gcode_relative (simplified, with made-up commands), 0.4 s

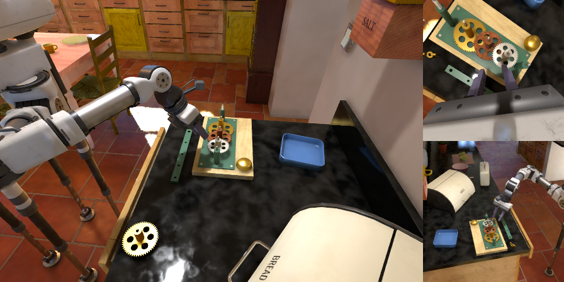R 735 106 96, 40 28 -87, 81 -56 19, 36. Base. Camera 943 -419 546, -23 72 -65, 95 31 0

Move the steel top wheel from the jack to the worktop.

G91 G1 X18.9 Y2.9 Z15.3 A8.5 B-4.4 C-13.5 S35.7
